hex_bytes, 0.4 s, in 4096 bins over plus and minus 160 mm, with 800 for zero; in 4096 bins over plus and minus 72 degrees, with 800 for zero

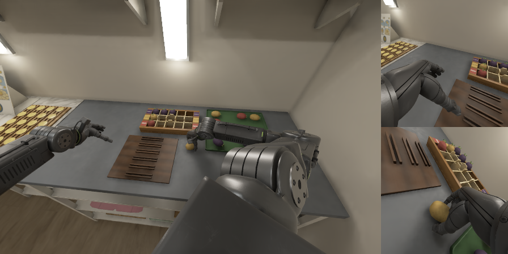R 7 588 453, -4 99 -13, -48 9 87, 36, tips 13 6 104, 13 72 105, 5 36 62, -8 33 55, -18 33 50. L -347 440 395, 49 79 36, 66 -7 -75, 81, tips 13 10 103, 18 -89 104, 3 -90 105, -11 -90 102, -24 -88 86. Base. Head -54 45. Camera 1472, 0 71 71, 100 0 0

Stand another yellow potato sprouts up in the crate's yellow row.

77B8077F5828B4682E8EE800800800800800800800800800800800800800800800804804801800800800000800800800800800800800800800800800800800800800800800800800800
